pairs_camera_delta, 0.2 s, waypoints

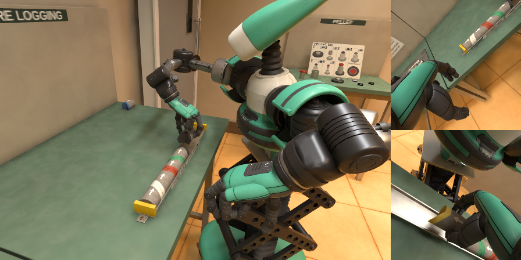R -26 8 865, -3 89 45, 95 16 -25, 41, tips 15 19 124, 23 75 126, 6 75 125, -11 43 56, -22 42 51. L 80 152 408, -4 89 46, 89 23 -38, 68, tips 15 -5 125, 24 -88 126, 6 -89 125, -10 -40 66, -22 -39 59. Base. Camera 478, 4 -89 -45

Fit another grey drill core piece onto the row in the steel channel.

R: position x=-2 y=+9 z=+5 rotation rx=+0.1 ry=-0.4 rz=-0.2 grip=-15 thumb thumb_x=+2 thumb_y=+28 thumb_z=-8 index index_x=-1 index_y=-15 index_z=-3 middle middle_x=+0 middle_y=-13 middle_z=-4 ring ring_x=+0 ring_y=-1 ring_z=+0 little little_x=+0 little_y=+0 little_z=+0 | L: position x=+0 y=+0 z=+0 grip=+1 thumb thumb_x=+0 thumb_y=+0 thumb_z=+0 index index_x=+0 index_y=+0 index_z=+0 middle middle_x=+0 middle_y=+0 middle_z=+0 ring ring_x=+0 ring_y=+0 ring_z=+0 little little_x=+0 little_y=+0 little_z=+0 | base forward=+0 left=+0 turn_left=+0.0
